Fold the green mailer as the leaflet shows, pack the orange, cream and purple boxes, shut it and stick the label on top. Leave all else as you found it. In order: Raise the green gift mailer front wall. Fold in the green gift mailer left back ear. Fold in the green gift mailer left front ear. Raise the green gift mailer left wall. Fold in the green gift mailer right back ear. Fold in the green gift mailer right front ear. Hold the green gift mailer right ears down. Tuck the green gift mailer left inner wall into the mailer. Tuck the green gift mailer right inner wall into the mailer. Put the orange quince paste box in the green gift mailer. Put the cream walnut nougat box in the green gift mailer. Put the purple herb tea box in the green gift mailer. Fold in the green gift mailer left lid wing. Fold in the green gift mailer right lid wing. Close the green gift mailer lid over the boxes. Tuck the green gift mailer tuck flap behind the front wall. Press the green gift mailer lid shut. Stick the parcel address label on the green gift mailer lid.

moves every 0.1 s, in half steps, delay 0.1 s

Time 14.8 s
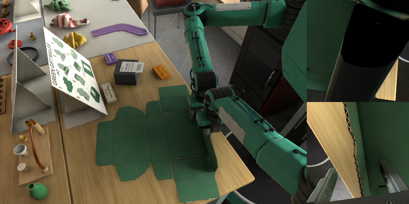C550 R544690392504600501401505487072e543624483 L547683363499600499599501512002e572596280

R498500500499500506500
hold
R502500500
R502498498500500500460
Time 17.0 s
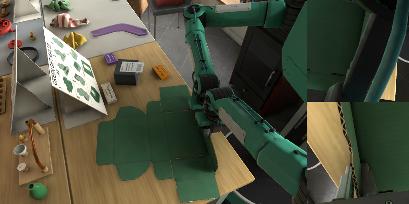C550 R543695392500600500401500487012e543626483 L547683363499600500599501512002e572596280

hold
hold
hold
R504504500500500500488 L502498500500500500523
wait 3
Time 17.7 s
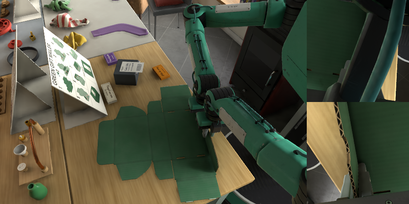C550 R543695392499600500401499488003e543626484 L547683363499600500599501512026e573596280

L502494500500498498500
L502478498
L498462496502496498500
L489452489509488495500
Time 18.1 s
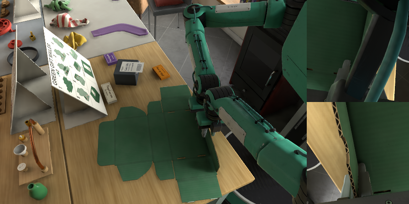C550 R544695392499600500401499488002e543626484 L547682362500600500599500513025e573595279

L476456477517478488500
L460476461526464481500
L447496452535454476500e541544440
L439506447541448474500e545552440
